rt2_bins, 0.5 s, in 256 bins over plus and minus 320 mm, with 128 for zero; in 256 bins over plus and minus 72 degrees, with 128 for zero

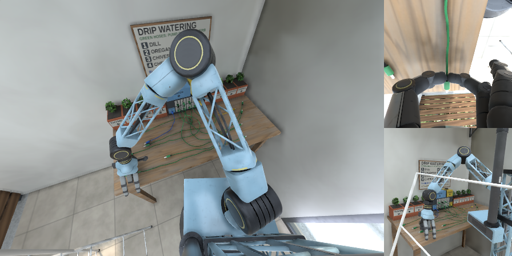R 248 549 837, -12 16 -98, -95 -29 7, 0, tips 0 -15 157, 30 101 174, 0 8 159, -30 99 175. Base. Head -2 54. Camera 14 202 1605, 59 -2 -81, -3 -100 0

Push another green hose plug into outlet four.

0 153 100 160 126 132 102 255 128 129 128 128 126 129 128 127 128 128 128 128 128 128 128 128 128
